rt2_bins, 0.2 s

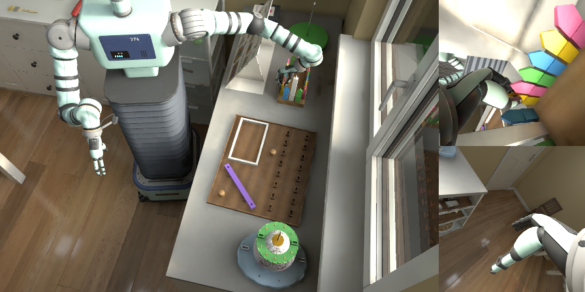R 456 -100 238, 0 0 -100, 100 0 0, 81, tips 13 -10 103, 18 89 104, 3 90 105. L -1 631 93, 27 -12 -96, 30 95 -4, 3, tips 14 -29 104, 19 -45 105, 3 -45 104. Base. Camera 1124 334 1405, -52 -1 -85, 3 100 -3

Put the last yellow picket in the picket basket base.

0 128 128 128 128 128 128 0 128 128 128 128 128 128 128 128 128 127 128 129 128 128 128 237 128 130 128 128 125 128 128 126 128 128 128 128
